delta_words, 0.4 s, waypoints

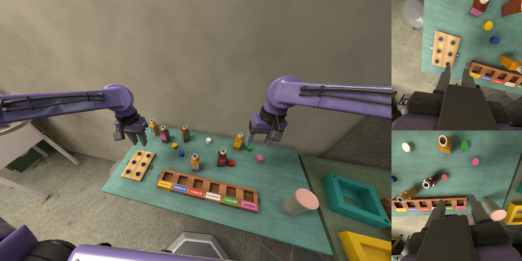R 232 387 310, 1 100 0, 100 -1 -8, 60. L -234 425 345, 0 100 0, 99 0 -14, 31. Base. Head 5 46. Camera 1360, 0 72 69, 100 0 0

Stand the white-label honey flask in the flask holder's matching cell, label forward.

R left 155 down 40 away 8 ccw 2 L left 32 down 122 near 10 cw 5 B500500500 E501500
